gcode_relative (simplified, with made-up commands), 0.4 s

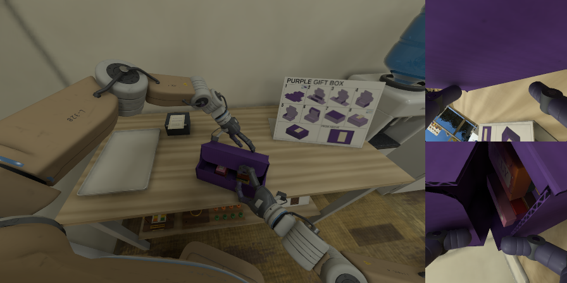R 371 34 85, 63 73 -26, -38 -1 -93, 27, tips 0 -32 131, 0 12 122. L 520 29 87, -1 -65 -76, 62 59 -52, 70, tips 0 42 144, 0 -44 144. Base. Head 19 45. Camera 102 27 518, 67 23 -71, 33 -94 0

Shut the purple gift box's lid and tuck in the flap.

T1 G91 G1 X-12.3 Y0.1 Z-18.9 A0.8 B-3.0 C3.3 S63.7
T1 M100 (thumb) 0.0 -0.2 -1.0
T1 M100 (index) 0.0 16.3 1.3
T2 G91 G1 X-2.6 Y1.0 Z-6.8 A2.7 B-4.2 C-1.5 S68.0
